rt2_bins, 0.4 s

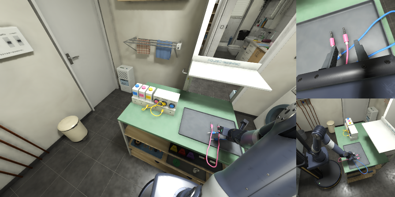R 508 -201 68, 69 -5 -72, -6 -100 0, 42. Base. Camera 20 178 671, 71 22 -67, 30 -95 0

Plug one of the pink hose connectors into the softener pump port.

0 133 128 124 128 130 128 157 128 128 128
